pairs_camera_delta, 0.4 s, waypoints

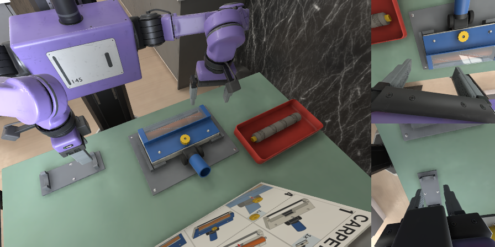R -272 72 510, -5 56 83, 48 74 -47, 47. L 72 -78 586, -5 56 82, -99 9 -12, 94. Base. Camera 599, 5 -56 -83

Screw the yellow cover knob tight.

R: position x=+0 y=+0 z=+0 | L: position x=+11 y=-13 z=+8 rotation rx=+0.8 ry=-2.1 rz=-2.7 | base forward=+0 left=+0 turn_left=+0.0
